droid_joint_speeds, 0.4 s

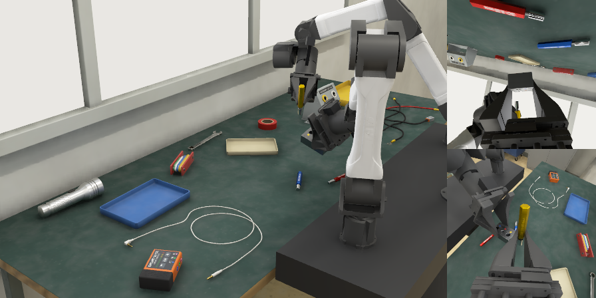R joints 22 36 74 74 39 82, 377 3 201, -33 70 -63, 89 46 4, 14. L joints 63 0 146 -22 131 43, 309 11 104, 87 -25 -42, 13 95 -30, 40. Camera -306 1168 649, 58 -71 -40, -78 -63 -1

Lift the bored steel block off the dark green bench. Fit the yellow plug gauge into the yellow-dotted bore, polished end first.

[0.05, -0.13, 0.29, -0.26, 0.00, 0.06, 0.95, 0.00, 0.00, 0.00, 0.00, 0.00, 0.00, 0.60]
